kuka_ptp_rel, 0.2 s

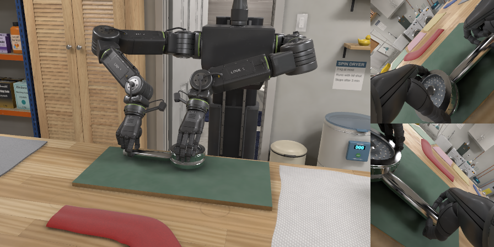R joints 102 61 -124 111 48 -48 74, 538 -278 20, 0 0 -100, 100 -5 0, 12, tips 13 21 91, 15 54 92, 6 38 53, -8 35 47, -18 35 43. L joints 94 0 -107 83 57 -66 86, 542 -118 49, 0 0 -100, -99 17 0, 81, tips 14 10 103, 18 -95 100, 3 -96 102, -11 -92 101, -24 -89 85. Torso joints 696. Camera 1423 20 446, -93 -15 -33, -17 99 2

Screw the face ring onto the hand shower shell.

R: GRIP(0.0)
L: PTP_REL {A1 -0.16, A2 3.69, A3 0.15, A4 1.13, A5 3.43, A6 9.79, A7 -16.36}
L: GRIP(78.5)
